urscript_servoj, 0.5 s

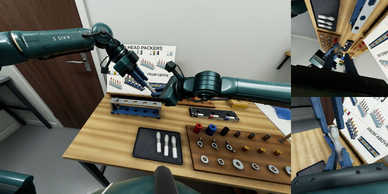R joints 94 39 -93 119 -123 42 -160, 482 21 221, 51 65 -56, 86 -38 34, 17. L joints 112 42 -103 93 -43 61 -49, 485 71 272, -1 -66 -75, 100 -1 0, 29. Torso joints 374. Base. Head 8 39. Camera 114 12 493, 77 11 -63, 14 -99 0
servoj([1.6429, 0.6736, -1.6190, 2.0704, -2.1405, 0.7270, -2.7872]) # right
rq_move(216) # right
servoj([1.9597, 0.7391, -1.8035, 1.6265, -0.7576, 1.0680, -0.8612]) # left
rq_move(187) # left
set_torso([0.374])
set_base([0.000, 0.000, 0.0000])
set_head([0.1415, 0.6798])

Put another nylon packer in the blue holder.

rq_move(231) # right
rq_move(233) # left
set_base([0.000, 0.000, 0.0001])
